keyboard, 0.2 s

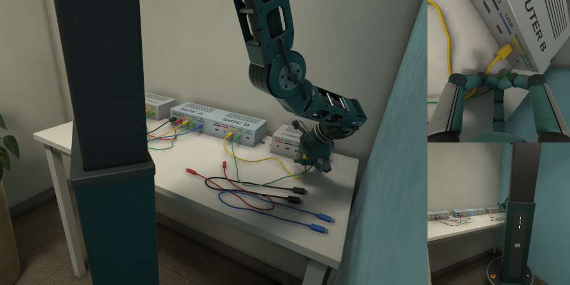R 347 419 764, 28 83 48, 96 -25 -12, 1, tips 0 -10 137, 5 3 134, -9 5 137. Base. Camera 454, 2 43 90, 100 -5 0

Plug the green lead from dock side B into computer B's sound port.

> d1 w4 x1
